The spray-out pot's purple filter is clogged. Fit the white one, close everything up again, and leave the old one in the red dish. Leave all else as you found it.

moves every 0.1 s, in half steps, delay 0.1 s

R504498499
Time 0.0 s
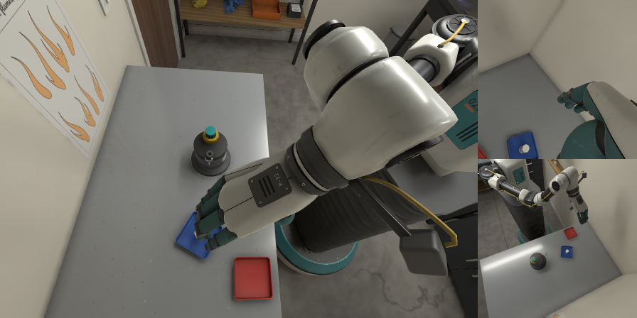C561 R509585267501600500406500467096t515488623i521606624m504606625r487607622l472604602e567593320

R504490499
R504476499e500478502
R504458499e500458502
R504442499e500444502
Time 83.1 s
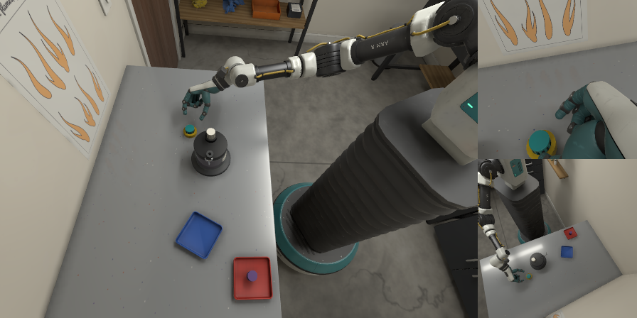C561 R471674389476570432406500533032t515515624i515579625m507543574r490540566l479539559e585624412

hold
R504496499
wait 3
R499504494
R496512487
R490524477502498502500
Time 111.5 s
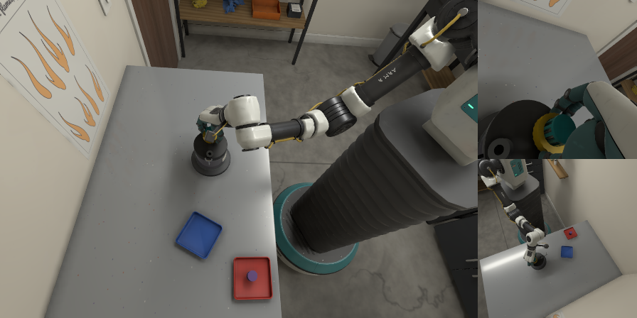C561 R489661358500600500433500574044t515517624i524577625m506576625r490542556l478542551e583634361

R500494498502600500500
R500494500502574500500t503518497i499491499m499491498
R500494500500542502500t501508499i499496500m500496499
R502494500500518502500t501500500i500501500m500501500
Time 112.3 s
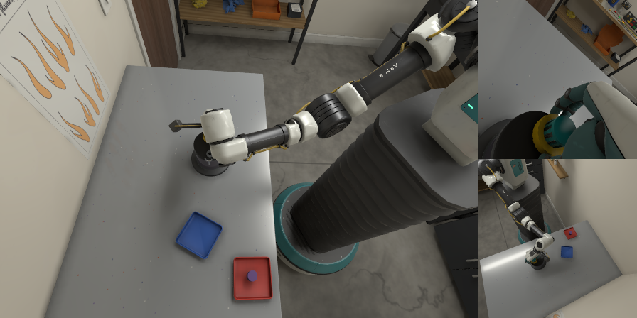C561 R489661358500600500491500600052t514513624i524580626m506579626r490542556l478542551e570621350

Rt500499500r500500505l500499504
Rr500500504l501499503
R502496500500488500500r500500502l500500502
R502496500500470500500r500500502
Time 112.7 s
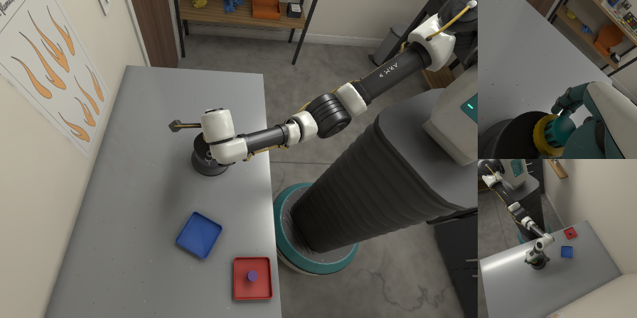C561 R489661358500600500489500599056t515511624i524582625m506582626r490541562l478540556e570621351

R502498500500438500500r500500502l500500502
R504498499500408500500r500500502
R504496499500388500500r500500502l501500502
R504496499500382500500r500500502
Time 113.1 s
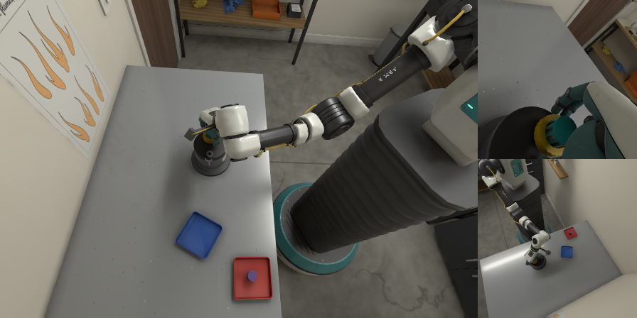C561 R489661358500600500446500584056t515511624i524582625m507582626r490541564l478540557e577628355

R502496500500382500500
R502498500500384500500l500500501
R502496500500382500500r500499501
R502496500500382500500l500499501
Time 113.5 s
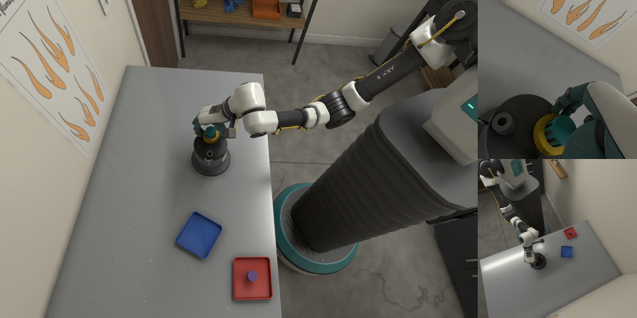C561 R489661358501600501400500509056t515511624i524582625m507582626r490541566l478540559e587637375

R502496500498382500500
R502496500498384500500
R502496500498386500500
R502496498498390498500
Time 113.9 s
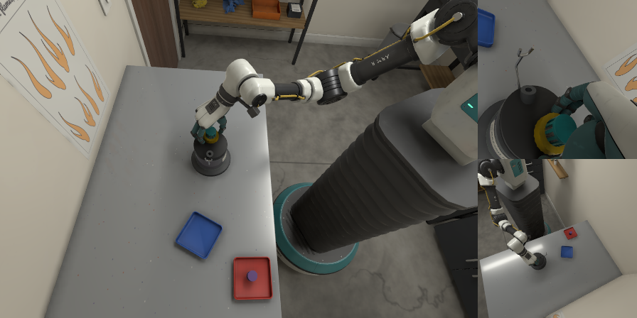C561 R489661358500600501418500442056t515511624i524582625m507582626r490540566l478539560e584633390

R502496498500392498500
R500494498500394498500
R500494500500398498500
R502496500498408498500
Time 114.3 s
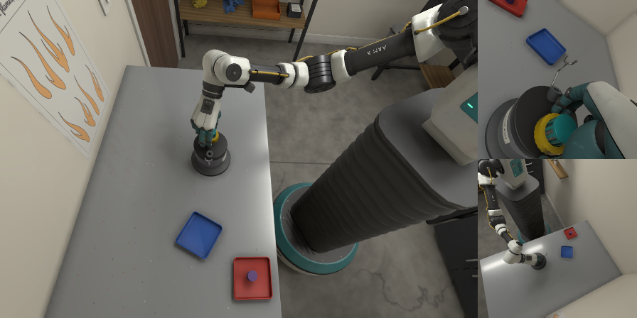C561 R489661358500600501478501402056t515511624i524582625m507582626r490540566l478539560e571623392

R504496499498418500500
R504496499500426500500t500505500i500495500m500495500
R504494499500436500500
R506492497500452500500t500505500i500495500m500495500
